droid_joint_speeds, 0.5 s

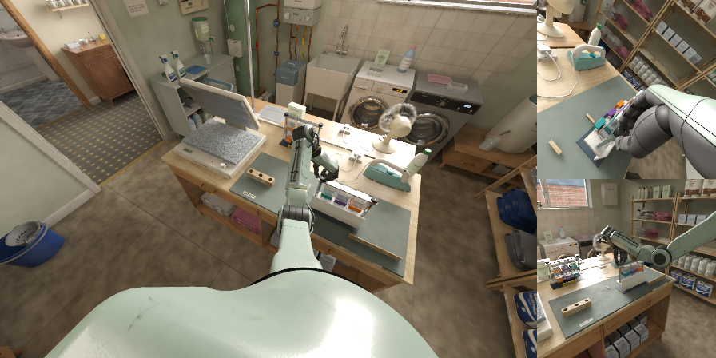R joints -22 42 67 -39 -109 83, 722 125 256, 0 0 -100, 27 -96 0, 25, tips 20 32 149, 31 76 151, 9 76 150, -13 51 67. Torso joints 830. Base. Camera 96 41 944, 54 33 -78, 53 -85 0

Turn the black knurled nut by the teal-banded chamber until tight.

[0.15, -0.39, 0.72, 0.47, 0.56, -1.42, 0.70, -0.001, -0.007, 0.000, -0.001, 0.013, -0.002, -0.001, 0.013, -0.001, 0.000, -0.005, 0.020, 0.000, 0.000, 0.000, 0.000]
